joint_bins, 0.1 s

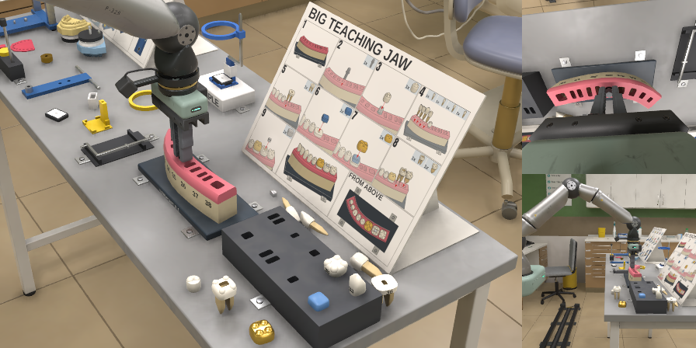R joints -19 42 -13 83 10 56 4, 628 110 86, 0 0 -100, 0 100 0, 11. Torso joints 535. Camera 113 -910 809, 46 69 -56, 83 -55 0

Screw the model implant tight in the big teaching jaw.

128 128 128 128 130 129 132 1 128
